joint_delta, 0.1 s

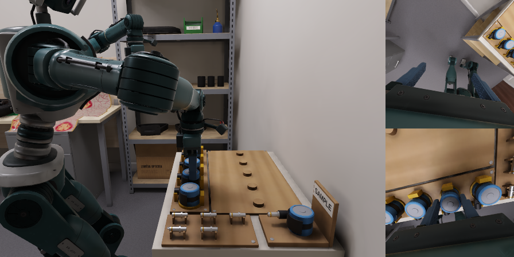R joints 83 64 -101 120 -102 76 -97, 374 -263 56, 0 0 -100, -42 -91 0, 49. L joints 116 59 -89 125 115 -101 69, 330 217 301, 0 0 -100, 0 -100 0, 110. Torso joints 397. Base. Camera 104 -907 387, 37 89 -28, 92 -39 -2

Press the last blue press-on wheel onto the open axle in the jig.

R490498495493490490498488 L499498499498500500500500 B500500500
